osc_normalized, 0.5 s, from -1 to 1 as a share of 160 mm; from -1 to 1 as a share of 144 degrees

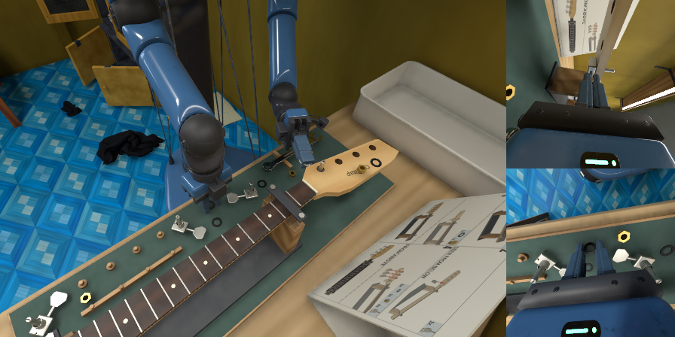R 387 -274 25, 0 0 -100, 0 100 0, 22. L 486 -76 124, 85 -52 -1, 1 0 100, 4. Base. Camera 697 -456 605, -44 44 -78, 66 75 6

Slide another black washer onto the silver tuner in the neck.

[0.131, 0.168, 0.324, 0.000, 0.000, 0.000, 0.99, 0.000, 0.000, 0.000, 0.000, 0.000, 0.000, 1.00, 0.000, 0.000, 0.000]
